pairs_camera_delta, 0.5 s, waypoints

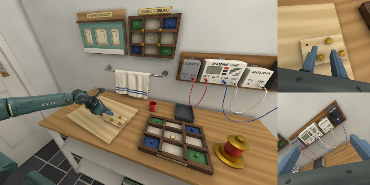R 520 57 92, 31 -41 86, 86 51 -7, 110. L -176 122 615, 48 49 72, 61 40 -68, 29. Base. Head 21 30. Camera 503, 0 -87 -50

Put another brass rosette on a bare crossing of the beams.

L: position x=+0 y=+45 z=+24 rotation rx=-0.5 ry=+0.2 rz=+0.7 | base forward=+0 left=+0 turn_left=+0.0
